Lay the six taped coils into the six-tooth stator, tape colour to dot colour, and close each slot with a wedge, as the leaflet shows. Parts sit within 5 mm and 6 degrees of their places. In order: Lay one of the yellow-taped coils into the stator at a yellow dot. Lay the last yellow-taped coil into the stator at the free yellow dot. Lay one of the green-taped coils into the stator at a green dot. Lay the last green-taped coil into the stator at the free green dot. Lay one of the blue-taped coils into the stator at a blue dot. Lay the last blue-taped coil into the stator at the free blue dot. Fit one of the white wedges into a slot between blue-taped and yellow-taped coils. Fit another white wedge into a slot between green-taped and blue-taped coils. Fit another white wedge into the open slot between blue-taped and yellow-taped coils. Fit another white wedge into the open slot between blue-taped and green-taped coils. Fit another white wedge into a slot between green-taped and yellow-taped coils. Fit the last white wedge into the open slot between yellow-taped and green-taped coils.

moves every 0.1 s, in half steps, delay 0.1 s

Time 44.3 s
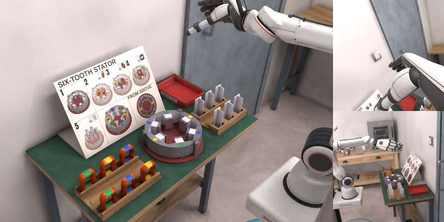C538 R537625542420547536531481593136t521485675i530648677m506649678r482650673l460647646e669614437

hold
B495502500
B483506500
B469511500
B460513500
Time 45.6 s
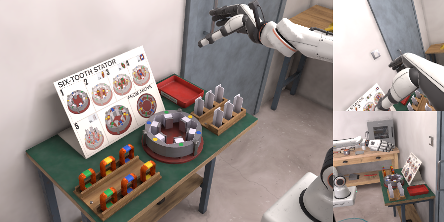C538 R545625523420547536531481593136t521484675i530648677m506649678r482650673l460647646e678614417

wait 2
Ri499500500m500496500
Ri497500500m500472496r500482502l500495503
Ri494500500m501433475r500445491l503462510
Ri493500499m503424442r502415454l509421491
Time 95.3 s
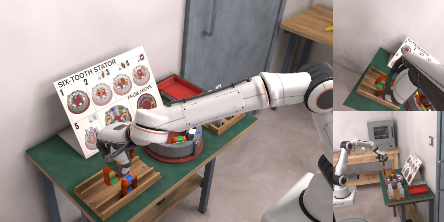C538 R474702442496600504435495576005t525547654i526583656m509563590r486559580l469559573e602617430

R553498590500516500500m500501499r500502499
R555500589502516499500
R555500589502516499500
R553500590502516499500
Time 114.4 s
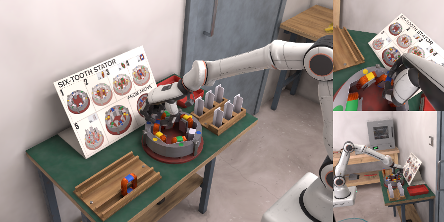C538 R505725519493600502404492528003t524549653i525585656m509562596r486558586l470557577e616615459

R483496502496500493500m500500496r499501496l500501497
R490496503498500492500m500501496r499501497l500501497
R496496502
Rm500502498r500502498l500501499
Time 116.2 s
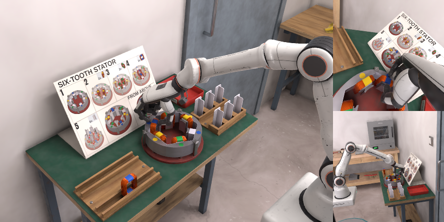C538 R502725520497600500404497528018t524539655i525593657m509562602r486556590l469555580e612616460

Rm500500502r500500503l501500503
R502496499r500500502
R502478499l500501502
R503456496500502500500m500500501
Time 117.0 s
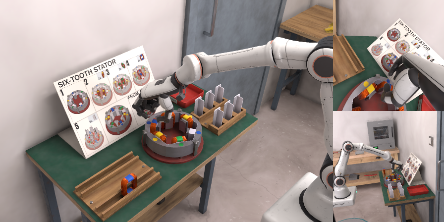C538 R500715511496600501406496534016t524540655i524593657m509562605r486557593l470555584e616613455

R484498424500514500500
R484500429500514500500
R484498429501514502500
R484498424500516500500
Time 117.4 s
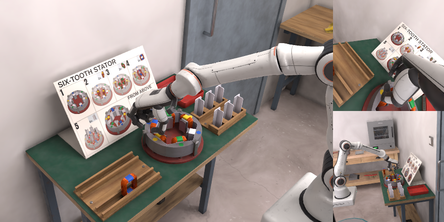C538 R496715496496600501411496545016t524540655i524593657m509562605r486557593l470556584e618612448

R481498419500516500500
R480500413500518500500
R477500403500520500500
R474500393500522500500
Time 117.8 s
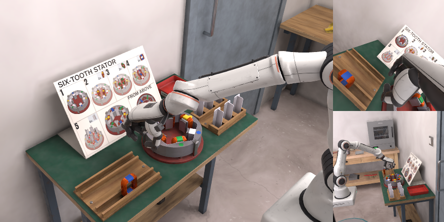C538 R491715477496600502418496557016t524540655i524593657m509562605r486557593l470556584e617611443

R474500393500522500500
R475498395500522500500
R480498417500518500500
R487500443500512500500
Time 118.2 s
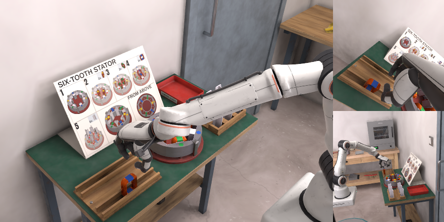C538 R485715454496600503429495570016t524540655i524593657m509562605r486557593l470556584e612613436

R495500469
hold
hold
R503500501498500501500
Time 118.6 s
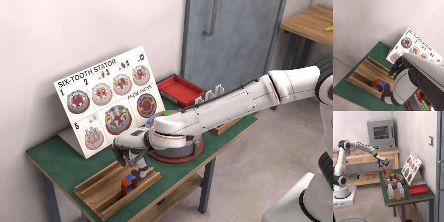C538 R484715448496600504431495573016t524540655i524593657m509562605r486557593l470556584e609614433

hold
hold
R503512501
R503526501
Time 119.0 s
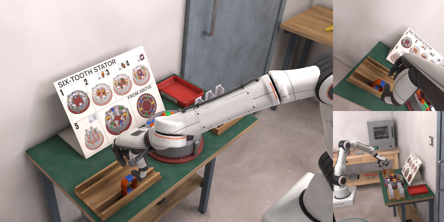C538 R484716448496600503432495573016t524540655i524593657m509562605r486557593l470556584e609614433

R503532501
R502532499500500500500
R502530499
R503524501
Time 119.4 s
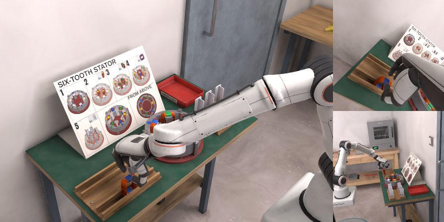C538 R484723448496600503432495573016t524540655i524593657m509562605r486557593l470556584e606615433

R503514501
hold
hold
hold
hold
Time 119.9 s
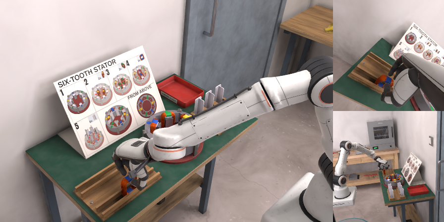C538 R484726448496600503432495573016t524540655i524593657m509562605r486557593l470556584e605616433

Rt500502500i500497500
Rt500505500i500495500
Ri500495500
Ri500495500
Rt500502500i501495500
R503498501t500502500i501494500
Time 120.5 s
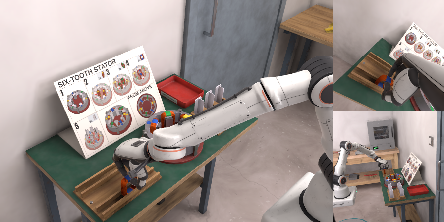C538 R484726448496600503432495573009t524545655i525588657m509562605r486557593l470556584e605616433

Rt500503500i501494500
Rt500501499i500497499
Rt501507496i501493495m500500496r500501497l500500497
Rt501513494i502488493m500499495r500500496l501500496
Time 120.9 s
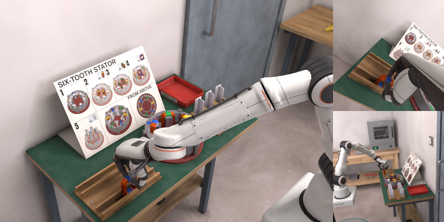C538 R484726448496600503432495573006t524545655i525584658m509562605r486557593l470556584e605616433

Rt502514494i503487493r500500496l501501496
Rt502515494i503486493m500500495r500500496l501501496
R502490499m500500495r500500496
R502466499m500500496r500501496l500501497
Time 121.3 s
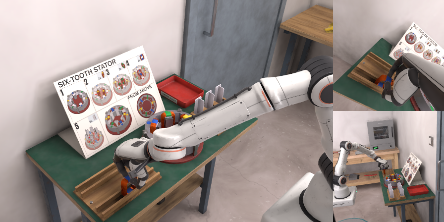C538 R484726448496600503432495573004t524547654i526583656m509561600r486557588l470556580e605616433

R503440501m500500496r499501496l500501497
R504418503m500500496r499501496l500501497
R506412506500498500500m500500496r499501496l500501497
R519418526499494498500m500501497l500501497
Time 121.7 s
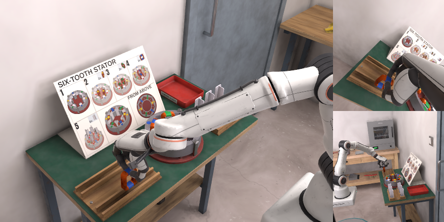C538 R484715448496600504432495573004t525547654i526583656m509561594r486558583l470558575e609614433

R535436552499488498500
R550464575500482500500m500502498r500502498l500501499
R560490586500480500500
R564500593500480500500
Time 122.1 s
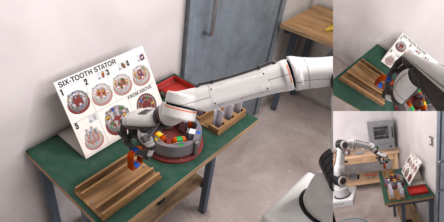C538 R491702458496600503425495566005t525547654i526583656m509563590r486559580l469559573e620610436

R561498592498480501500
R560500590500480500500
R559500589500482500500
R555500581500484500500
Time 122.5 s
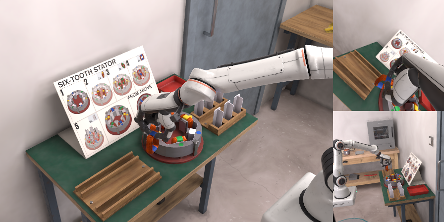C538 R504703479496600502415495553005t525547654i526583656m509563589r486560580l469560572e632607439

R552500576500484500500
R550500571502484499500
R548500567502486499500
R549500569500486500500
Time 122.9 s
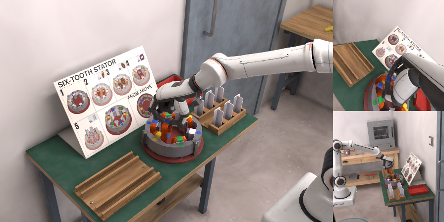C538 R515704495495600502409495542005t525547654i526583656m509563589r486560580l469560572e637607441

R550500571500484500500
R541500560500486500500
R532498546502490499500
R519498526502494499500
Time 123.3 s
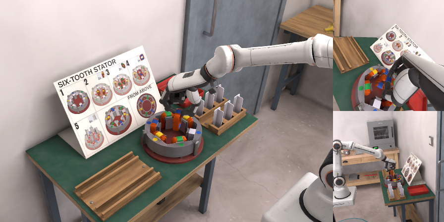C538 R524704510494600501405494532005t525547654i526583656m509563589r486560580l469560572e637607443

hold
hold
hold
R504510498504498498500
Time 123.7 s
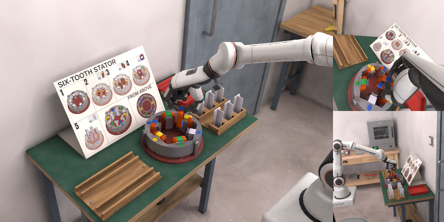C538 R526704513495600501404495529005t525547654i526583656m509563589r486560580l469560572e636607444

R504524498506496499500
R502540499
R502548499
R502554499
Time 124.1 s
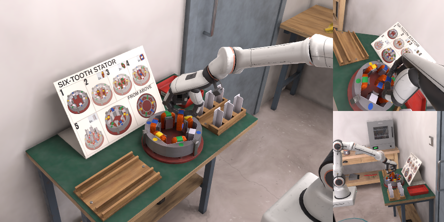C538 R527709513495600504404494527005t525547654i526583656m509563589r486560580l469560572e635607445

R503552501
R503544501499500498500
R502534499499500494500
R501522497498500492500
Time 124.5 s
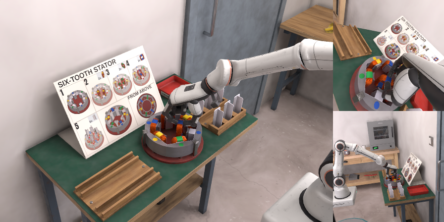C538 R527721514496600504404496527005t525547654i526583656m509563589r486560580l469560572e631608449

R502512499498500492500
R506504499498500492500
R511500499499500494500
R516498496
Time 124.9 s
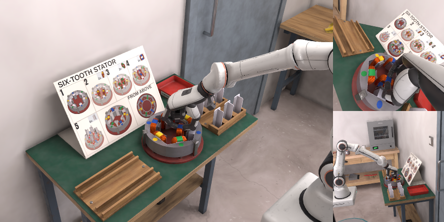C538 R527725513503600502404502527005t525547654i526583656m509563589r486560580l469560572e628609451

R522498495
R526498493
R526498493
R524498494
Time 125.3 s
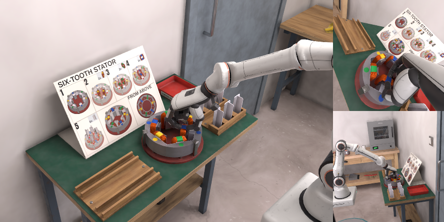C538 R531725512504600502404503527005t525547654i526583656m509563589r486560580l469560572e630608449

R522498495
R514498497
Rt503515493i502487494r500501499
R502498499499500498500
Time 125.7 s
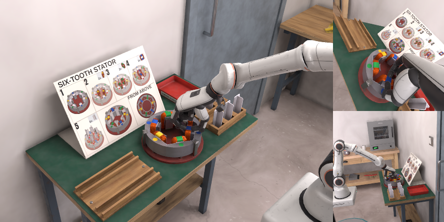C538 R535725511504600502404503527005t525547654i526583656m509563589r486560580l469560572e633608447

hold
hold
R501498497501500506500t502512495i501490496
R501496497502500512500t501504499i500496499
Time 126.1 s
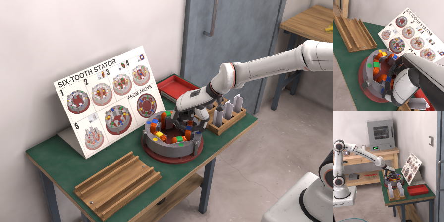C538 R535725511504600502404504527005t525547654i527583656m509563589r486561579l469560572e633608448

R504496498502500517500t500499500i500501500
R505496497502500520500t500499500
R506498499502500520500t500498500i500501499
R504498500500500513500t501498500i500502499
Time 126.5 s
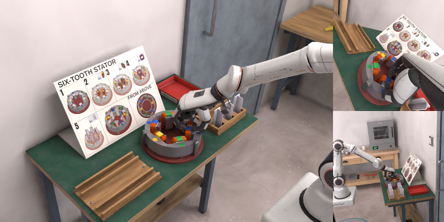C538 R535725511493600503404492527008t524545655i526585657m509563589r486561579l469560572e635607446

R503500501t501497500
hold
Rt500497500
Rt499504501i499497501m500498516r500496515l501496512
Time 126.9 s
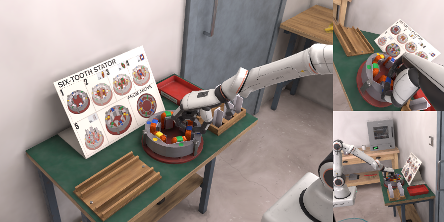C538 R535725511487599503405486527010t525544654i526587656m509563589r486561579l469560572e636607445

Rt499506501i499496501
Ri499495500
Rt500502499i500497498r500501502
Rt501507496i502492495m500501497r500501497l501501498
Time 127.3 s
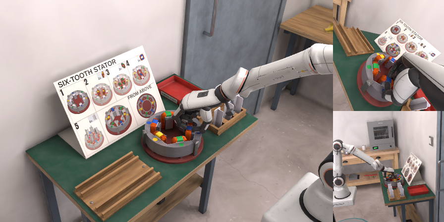C538 R535724511487599503405486527005t524546655i525585658m509561605r486557594l469555584e636607445

Rt502513494i503487493m500500495r500500496l501501496
R500500500501500497500t502514494i503486493r500500496
R500498500499500489500i502486493m500500495r500500496l501501496
R502498499496500484500t501514494m500500496r500500496l501501497
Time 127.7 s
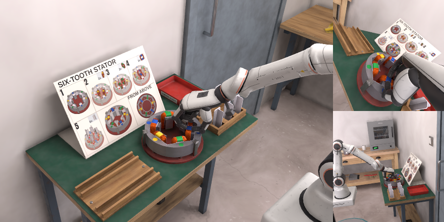C538 R535725511488599503405487527004t525547654i526583656m509561600r486557590l470556581e636607445

R508498498497500486500m500500496r500501496l501501497
R514498497497500490500m500500496r500501496l500501497
R519498494500500500500
R519498494502500508500m500500496r499501496l500501497
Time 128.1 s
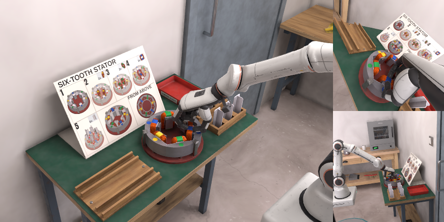C538 R537725511497600501404497527004t525547654i525583656m509561595r486558585l470558577e635607446

R514498497
R504498500501500502500m500501497r499501497l500501497
R503498501
Rm500502498r500502498l500500499
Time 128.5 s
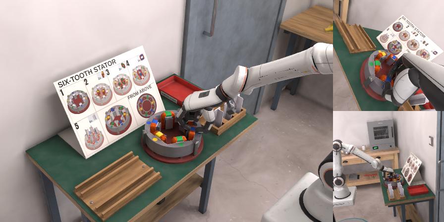C538 R539725510493600502404493527004t525547654i525584656m509562591r486559581l469559573e638607444

Rt501510496i502490496m500501499r500501499
Rt500503499i500497499m500500501r500500501
Rt500499500i500501500m500499501r500499501
Rt500499500i500501500m500499501
Rt500498500i500502500
Rt500498500i500502500
Rt500493501i499507500m500499503r500499503l500499502
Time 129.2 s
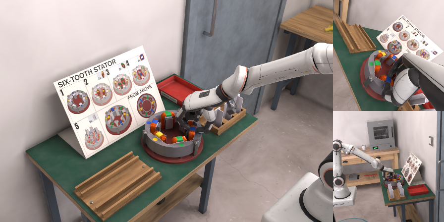C538 R539725510494600502404493527008t525545655i525586657m509562590r486559580l469559573e638607444

Rt500495500i499507500m500499508r500500505l501498505
Rm500500509r500499505
Rt499500499m500500509r500499508l501498507
Rm500500507l501499506
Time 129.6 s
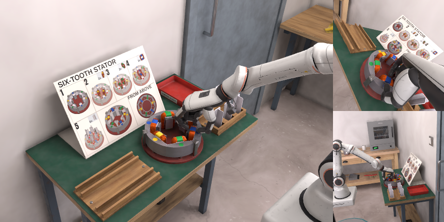C538 R539725510494600502404493527016t525540655i524593657m509562599r486558586l469557577e638607444

Rr500500506l501499506
Rr500500503l500500503
Rr500500502
R502492499
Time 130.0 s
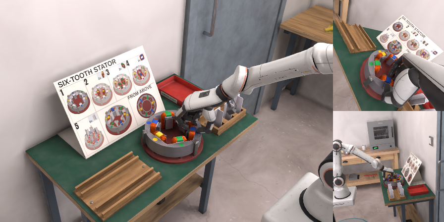C538 R539725510494600502404493527016t524540654i524594657m509561605r486557593l470556584e638607444

R502472499
R503450501
R503432501
R502428499
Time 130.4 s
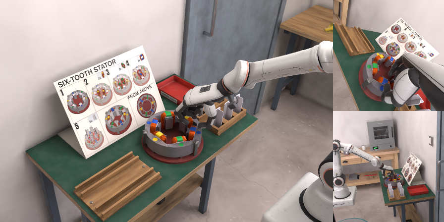C538 R539717510493600502404493527016t524540654i524594657m509561605r486557593l469556584e640606442

R500436500
R500454500
R500478500
hold
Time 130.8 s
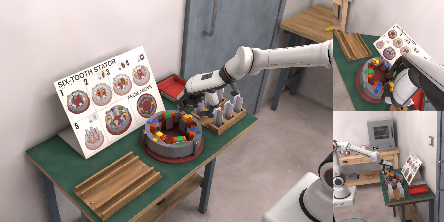C538 R539705510493600502404493527016t524540654i524594657m509561605r486557593l469556584e644606437

Rm500501501
hold
R503498501
Rt501499502i501498501m499497499r500497499l501498499
Rt506512503i503495502m498499493r499499494l501499496
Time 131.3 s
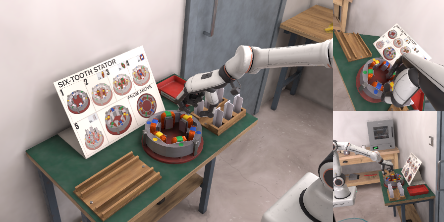C538 R539705510494600502404493527016t524540654i524594657m509562606r486557593l469556584e645606437

Rt506512504i503495502m499499493l501499495
Rt506513502i502494502m499499493r500499494l500499495
Rt504514501i502494502m500498494r500498495l501499497
Rt503510501i502494501m500498495
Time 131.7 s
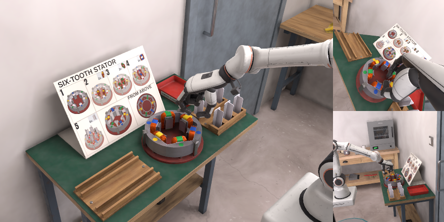C538 R539705510494600502404493527001t530552659i527588659m508560598r486555587l470554579e645606437

Rt502506502i502494501m500498495
Rt500500504i501494501
Rt500499504i500494501
Rt500498504i500494501r500500499
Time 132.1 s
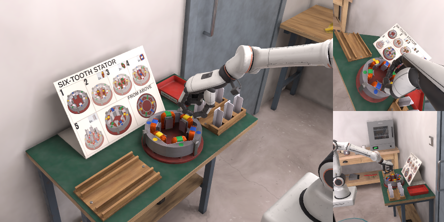C538 R539705510494600502404493527000t533561661i530581661m508557592r486554585l470554577e645606437

Rt500498503i500494500
Rt500498503i500494500
Rt499499503i499494500
Rt499499503i499494500
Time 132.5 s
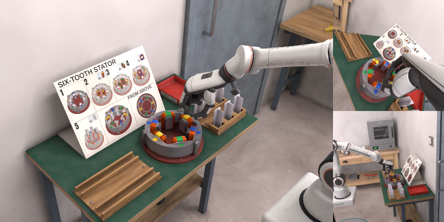C538 R539705510494600502404493527000t533558666i530576664m508557591r486554584l470554577e645606437

Rt499499502i499494500
Rt499499502i500496501
R500498500t499499502i500498501
Ri500500502
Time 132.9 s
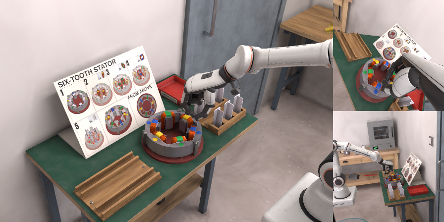C538 R539705510494600502404493527000t532554670i529572666m508557591r486554584l470554577e645606437

Rt498500501i500501502
R502500499t498498502i500502502
Rt498496503i500502502
R503498505500498500500t499495504i501502503
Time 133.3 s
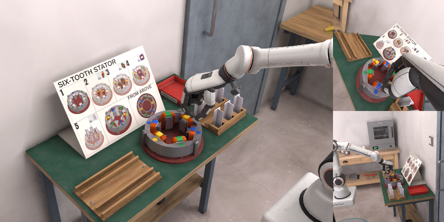C538 R539705510494600502404493527000t530552673i529574669m508557591r486554584l470554577e644606437

R511498524500486500500t499495503i500502502
R519500549499474498500t499496502i500503502
R528504569499464498500t500498501i500504502
R534504584501454497500
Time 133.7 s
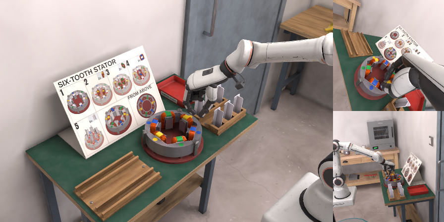C538 R542705517494600502401494513000t529546677i529577672m508557591r486554584l470554577e641606441

R539502597500446496500i500503502
R541502605499444494500i500502502
R541504605498444496500i500502502
R540504599498446496500i500503502
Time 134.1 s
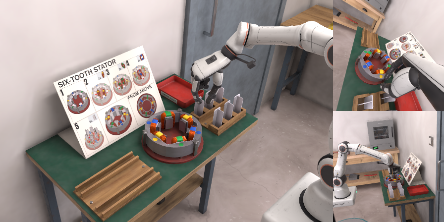C538 R550706539496600501404497473003t529546677i529581675m508557591r486553584l470554577e631611462

R539504593499450494500i501503502
R536504587499454494500i501503502
R530504572500460496500i500502501
R523502556500468496500
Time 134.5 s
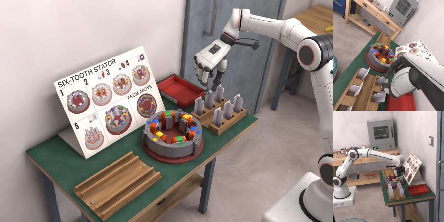C538 R558706559498600500421498439004t529546677i530585678m508557591r486553584l470554577e623626487

R515502535500480496500
hold
hold
hold
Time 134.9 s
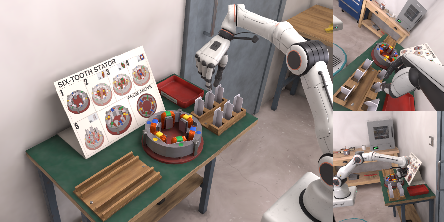C538 R560707565499600499429499430005t529546677i530586678m508557591r486553584l470554577e620636497

hold
R500512500502500499500
R500524500
R501532497
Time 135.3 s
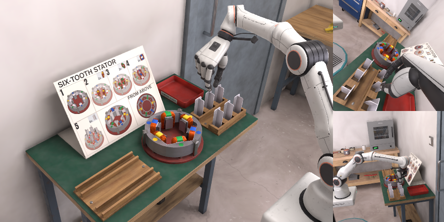C538 R560709565500600500429500430005t529546677i530586678m508557591r486553584l470554577e620636497

R501532497
R501530497
R501524497
R502514499
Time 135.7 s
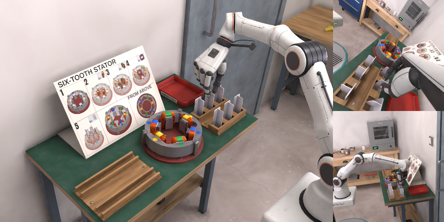C538 R560716565500600500429500430005t529546677i530586678m508557591r486553584l470554577e620637498

hold
hold
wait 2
Rt500512499i500494500
hold
